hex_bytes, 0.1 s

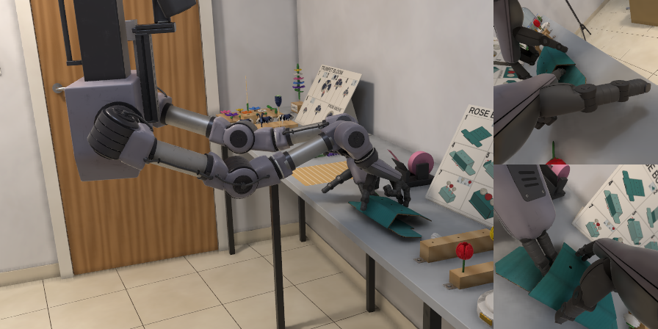R 339 580 1508, -3 99 -11, 95 6 31, 96, tips 15 -13 123, 26 110 122, 5 112 124, -11 40 67, -27 37 60. L 302 620 1643, 6 99 13, -25 -11 96, 96, tips 111 -8 76, 31 -150 88, 5 -159 94, -11 -38 59, -27 -36 54. Base. Camera 1419, -2 28 96, 100 6 0

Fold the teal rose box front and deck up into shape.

8007FE8088047F680303B8008008007FD7F1807800800800800800800800800800800800800800800800000800800800800800800800800800800800800800800800800800800
